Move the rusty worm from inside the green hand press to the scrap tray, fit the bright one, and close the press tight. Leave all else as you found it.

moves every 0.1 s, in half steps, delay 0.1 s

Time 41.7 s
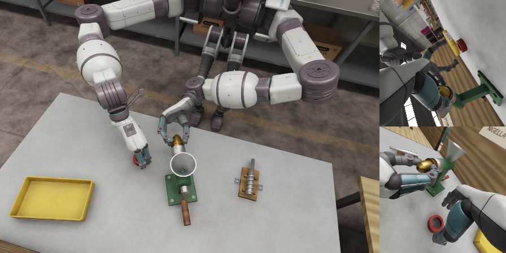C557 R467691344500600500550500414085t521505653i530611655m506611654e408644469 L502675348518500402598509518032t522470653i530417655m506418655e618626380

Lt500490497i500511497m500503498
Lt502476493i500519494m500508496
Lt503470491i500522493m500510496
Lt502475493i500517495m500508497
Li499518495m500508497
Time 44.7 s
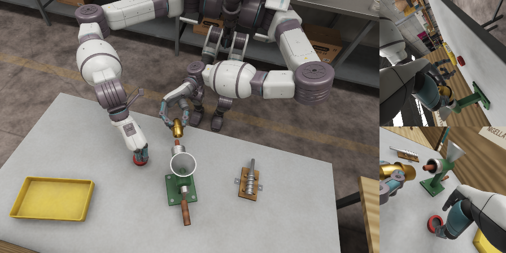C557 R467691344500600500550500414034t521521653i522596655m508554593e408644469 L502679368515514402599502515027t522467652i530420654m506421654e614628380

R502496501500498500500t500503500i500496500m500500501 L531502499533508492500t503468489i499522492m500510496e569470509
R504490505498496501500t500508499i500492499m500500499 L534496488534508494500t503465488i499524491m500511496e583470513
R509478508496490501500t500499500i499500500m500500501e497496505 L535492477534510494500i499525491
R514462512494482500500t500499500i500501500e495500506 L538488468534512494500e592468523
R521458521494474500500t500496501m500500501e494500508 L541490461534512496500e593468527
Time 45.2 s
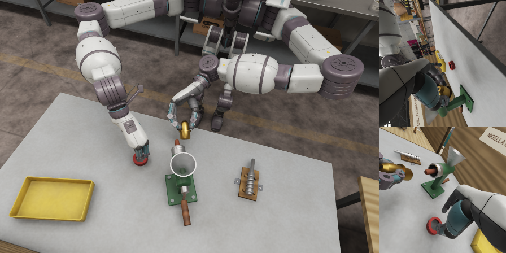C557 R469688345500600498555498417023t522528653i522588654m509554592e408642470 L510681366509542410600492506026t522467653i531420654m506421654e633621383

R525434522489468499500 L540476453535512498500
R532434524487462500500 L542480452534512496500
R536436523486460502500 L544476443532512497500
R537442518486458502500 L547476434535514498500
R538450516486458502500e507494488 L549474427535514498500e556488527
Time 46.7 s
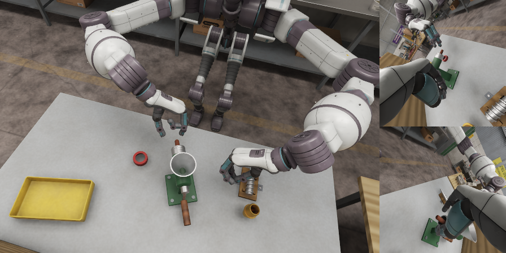C557 R499663349507592461599497511027t522525653i522591654m509554593e416643457 L552667307487596474592502460000t523446647i530434651m506433649e658628389

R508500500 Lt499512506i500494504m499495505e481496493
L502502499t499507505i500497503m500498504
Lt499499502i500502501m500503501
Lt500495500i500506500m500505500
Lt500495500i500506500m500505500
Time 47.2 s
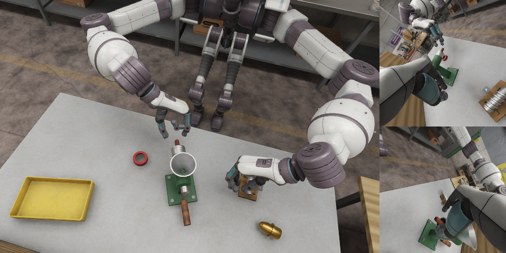C557 R501663349507591459599499516027t522525653i522591654m509554593e418643455 L554667304487596477591502458004t521455653i530430655m506431655e652628387

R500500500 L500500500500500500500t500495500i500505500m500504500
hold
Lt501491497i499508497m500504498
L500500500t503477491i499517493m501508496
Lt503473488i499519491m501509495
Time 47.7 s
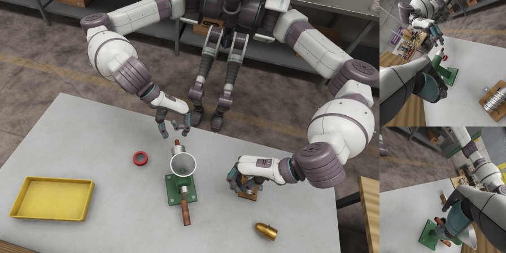C557 R501663349507591459599499516027t522525653i522591654m509554593e418643455 L554667304487596477591502458000t521449653i530436655m506437654e652628387

Lt503481493i499514494m500505498
Lt501490496i499508497m500501500
Lt501493497i499504498
Lt500507501i501488503m500504496
Lt499529504i499469505m502514472
Lt499556502i496452503m502511451
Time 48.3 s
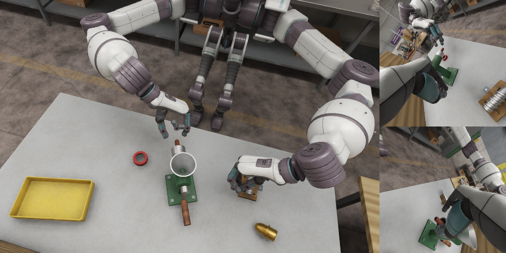C557 R501663349507591459599499516027t522525653i522591654m509554593e418643455 L554667303487596477591502458000t521449652i531434655m506439653e652628387

Lt498549501i494452498m502502448
Lt501537497i494469495
Lt501521496i494480495m500495488
Lt501512497i496488496m500498497
hold
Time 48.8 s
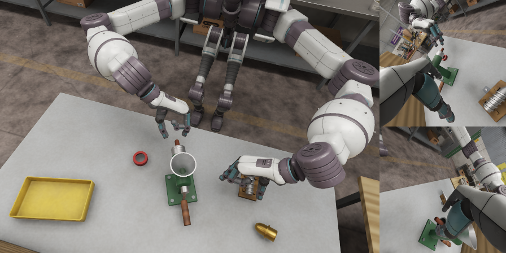C557 R501663349507591459599499516027t522525653i522591654m509554593e418643455 L554667303487596477591502458076t521508653i524378655m508447594e652628387

Li499497499
L501500498500498500500t501494502i500503501
L505500494502492499500t501490502i500507502
L511502488502482499500t501488502i500510502
L520504482504472499500t500488500i499510501
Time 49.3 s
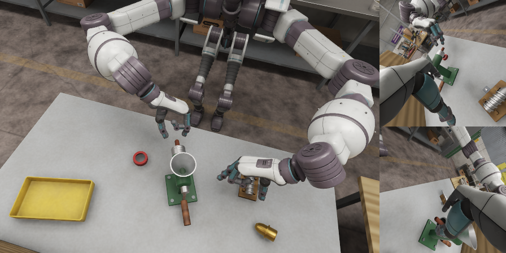C557 R501663349507591459599499516027t522525653i522591654m509554593e418643455 L554667303488597477592502461079t521509653i522373654m508446593e653628387

L528506475506462500500t500491499i500510500
L533508469506452498500t500491499i500510499e532486516
L534512467504448499500t500496500i500510500e532478516
L534516467501448498500t500495500i500504500
L534520467501446498500t500496500i500504500
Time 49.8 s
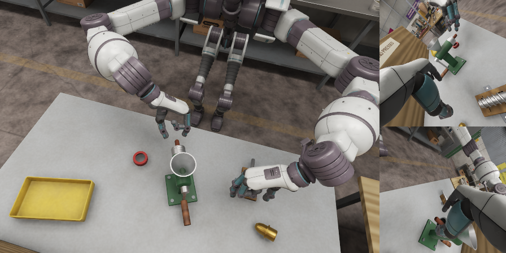C557 R501663349507591459599499516027t522525653i522591654m509554593e418643455 L561669297497598479600502493057t522495653i522389654m508446593e659625389

L534528467499446498500t500492500i500508500m500500498
L535530464497448497500t499500500i500501500m500500499
Re498500501 L536534466497448497500t499500500i500499500e511476509
L534538467496446495500t500501500i500497500m500500501
L534542467494446495500
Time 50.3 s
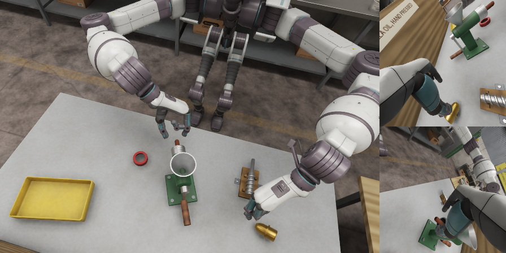C557 R501663349507591459599499516027t522525653i522591654m509554593e417643455 L571676288509598481591499541048t521489653i522396655m508446592e664621392

L530542468493450496500
L529542471492456494500
L524536474493464496500e484488494
L516524483495474497500
L508512491497486497500
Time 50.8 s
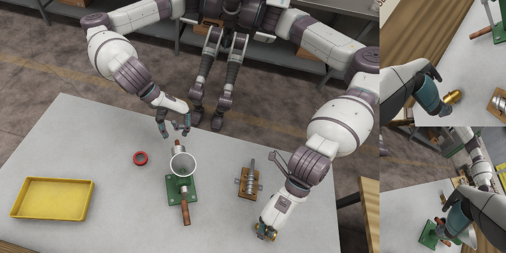C557 R501663349507591459599499516027t522525653i522591654m509554593e417642455 L581688279521596484561499579049t522490653i522394655m508446593e661618392

L503508497
hold
hold
hold
L499504502497498497500t500496500i500503500
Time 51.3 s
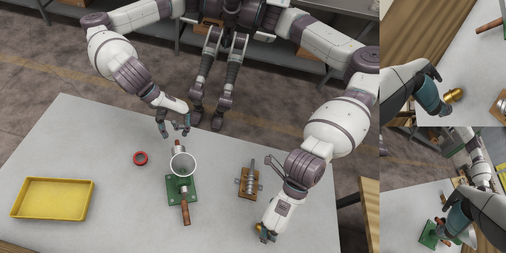C557 R501663349507591459599499516027t522525653i522591654m509554593e417642455 L582689277523596484556500583049t522490653i522394655m508446593e660618391

L499512502494498493500t500495500i500505500
L497522503490500486500t500495500
L497532503488500481500t500495500i500505500
L495538504487500477500t500496500i500505500
L495542504485498477500t500496500i500505500e474496491
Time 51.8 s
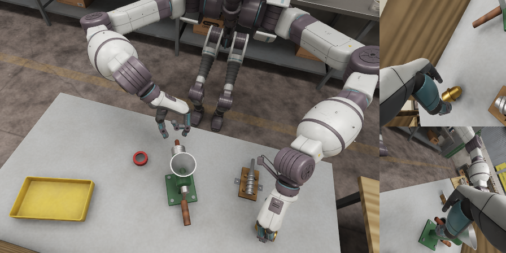C557 R501663349507591459599499516027t522525653i522591654m509554593e417642455 L582693278532592478556500583041t522484653i522399655m508446593e658617390

L495538504486498481500t500496500i500505500e474500489
L497532503490500486500i500505500
L501528502495500491500t500496500i500505500
L500524500t500496500i500505500
L500518500t500496500i500505500
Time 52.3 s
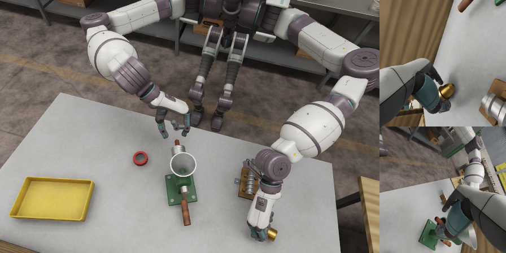C557 R501663349507591459599499516027t522525653i522591654m509554593e417643455 L582703278546584470555500583032t521479653i522407655m508446593e653619388

L500512500t500496500i501505500
Lt500496500i501505500
Lt500496500i501505500
Lt500496500i500505500
Lt500496500i499500500
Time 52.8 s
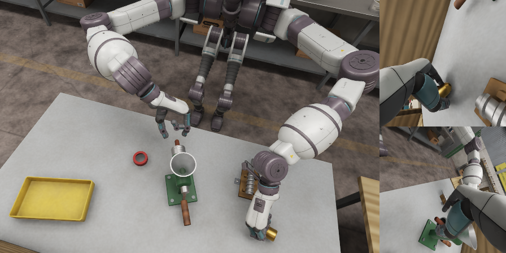C557 R501663349507591459599499516027t522525653i522591654m509554593e417643455 L582705278546583470555500583023t521473653i523413655m508446593e653620388

Lt500496500
Lt500495500
Lt500495500
Lt500499500i500502500
Lt500493498i501509498m500500498
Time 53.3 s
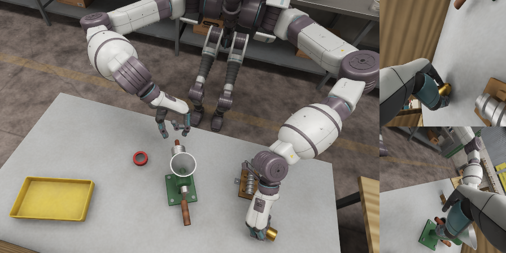C557 R501663349507591459599499516027t522525653i522591654m509554593e417643455 L582705278546583470555500583019t522469653i522413655m508446593e653620388

Lt501489497i502514497m500501496
hold
L500494500m500500496
L500488500m500500496
L500478500m500500496
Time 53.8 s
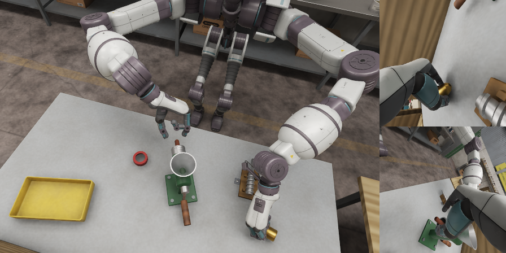C557 R501663349507591459599499516027t522525653i522591654m509554593e417643455 L582705278546583470555500583016t522467653i523415654m509446589e653620388

L499466502500502500500t500486497i502514497m500500496
L500458506501508502500t499484496i502516496m500500496e516474512
L503452510503516503500t500481495i503518495m500500496
L506456515507524504500t500478494i503521495m500500496
L510462518511530507500t501476493i504523494m500499497
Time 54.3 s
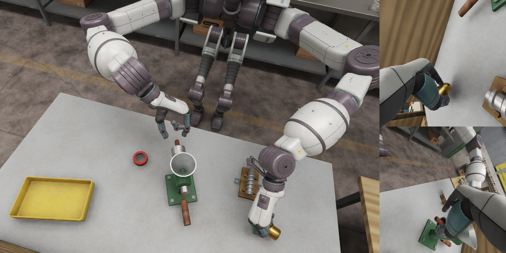C557 R500663349507591459599499516027t522525653i522591654m509554593e417643455 L582697279543584468560499580015t523467653i523416654m509446582e656616390

L510468520513536509500t501475492i503524493
L511466522513540509500m500498498
L511466522513540509500
L510466520514540511500
L510466520515542510500e529520512
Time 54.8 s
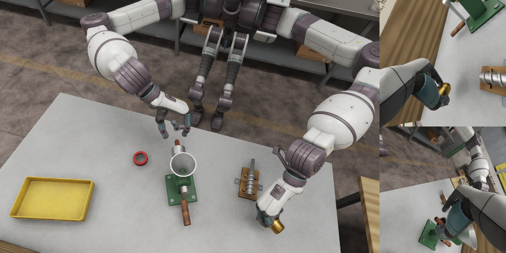C557 R501663349507591459599499516027t522525653i522591654m509554593e417643455 L584689284527590466583497556016t523466653i523416655m509444578e669616396

L512468519513540509500
L510472518513536509500
L506476515511530507500
L505482509507522504500
L504488507505514503500
